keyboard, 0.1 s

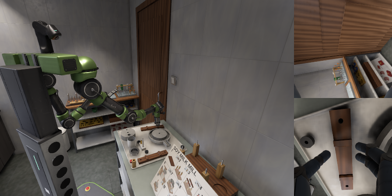R 90 744 1216, 0 100 0, 22 1 -98, 47, tips 0 -33 145, 12 32 147, -12 31 146. L -333 524 1324, 68 33 66, -26 94 -20, 126, tips 0 103 127, 12 -102 129, -12 -102 129. Base. Camera 805, 0 36 93, 100 1 0

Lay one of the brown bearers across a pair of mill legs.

R> f9
